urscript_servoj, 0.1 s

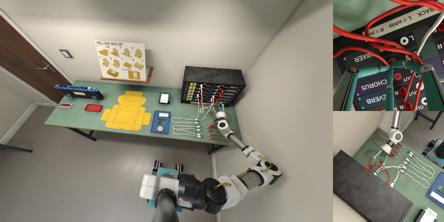R joints 61 67 -91 91 -39 -31 86, 765 -400 950, 97 -1 -23, 18 64 75, 1, tips 0 -3 200, 11 5 200, -2 5 201. Torso joints 350. Base. Camera 72 0 1859, 50 9 -86, 16 -99 -1
servoj([1.0643, 1.1776, -1.5843, 1.5943, -0.6851, -0.5366, 1.4932])
rq_move(254)
set_thumb([0.000, -0.003, 0.200])
set_index([0.011, 0.005, 0.200])
set_middle([-0.002, 0.005, 0.201])
set_torso([0.350])
set_base([0.000, 0.000, 0.0000])

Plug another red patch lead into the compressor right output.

servoj([0.9709, 1.1485, -1.4897, 1.4845, -1.0185, -0.5238, 1.7703])
rq_move(255)
set_thumb([0.000, 0.006, 0.197])
set_index([0.002, 0.001, 0.197])
set_middle([0.009, -0.005, 0.195])
set_base([0.000, 0.000, -0.0001])
